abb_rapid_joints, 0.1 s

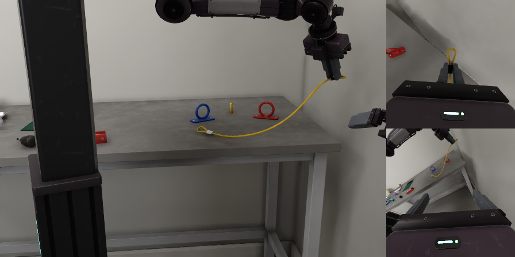R joints -1 70 -42 84 -27 52 -136, 377 -281 192, 28 90 -34, 82 -40 -40, 110. L joints 29 17 -34 76 -24 -70 -107, 633 159 197, 46 15 -88, 30 -95 0, 12. Torso joints 945. Base. Camera -165 -763 421, 36 88 -31, 92 -38 -1
T_ROB_R: MoveAbsJ [-0.7,70.0,-42.1,84.0,-26.6,52.2,-135.7], vmax, fine, tool0;
T_ROB_R: g_MoveTo 110.0;
T_ROB_L: MoveAbsJ [28.8,17.4,-34.2,75.9,-24.2,-69.9,-107.3], vmax, fine, tool0;
T_ROB_L: g_MoveTo 11.9;
Set_torso [945.4];
Set_base [0.0,0.0,0.0];

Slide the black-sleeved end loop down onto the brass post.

T_ROB_L: MoveAbsJ [28.8,17.4,-34.1,75.9,-24.3,-70.0,-107.3], vmax, fine, tool0;
T_ROB_L: g_MoveTo 0.0;
Set_base [0.0,-0.2,0.0];
